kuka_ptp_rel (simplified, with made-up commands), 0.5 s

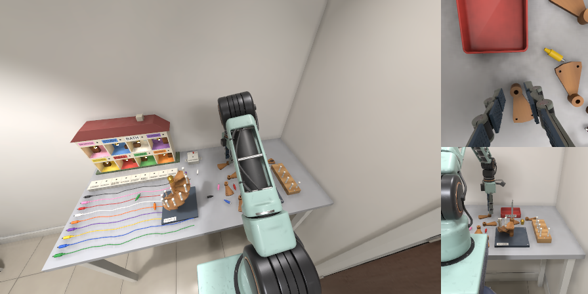R joints -2 56 -14 76 14 49 61, 626 -68 50, 0 -1 -100, -97 -24 0, 36. Torso joints 385. Base. Camera 2 118 728, 73 -15 -67, -21 -98 0

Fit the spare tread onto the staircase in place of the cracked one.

PTP_REL {A1 -0.02, A2 1.14, A3 0.59, A4 0.75, A5 0.60, A6 -1.91, A7 -0.09}
